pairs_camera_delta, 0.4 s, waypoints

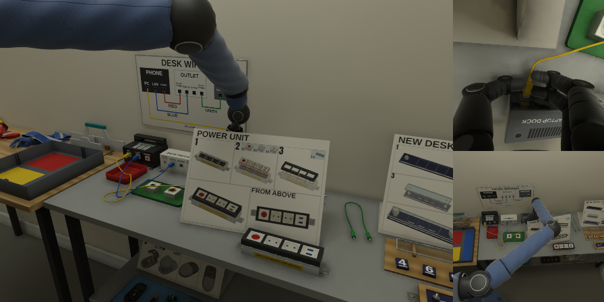R -11 107 1205, -20 89 40, -94 -29 18, 6, tips 0 -15 158, 15 13 160, -15 15 160. Base. Camera 593, 0 -92 -38

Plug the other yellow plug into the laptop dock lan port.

position x=+2 y=-2 z=+5 rotation rx=-0.3 ry=+0.0 rz=+0.0 grip=-6 thumb thumb_x=+0 thumb_y=+12 thumb_z=-7 index index_x=+0 index_y=-11 index_z=-6 middle middle_x=+0 middle_y=-12 middle_z=-6 | base forward=+0 left=+0 turn_left=+0.0
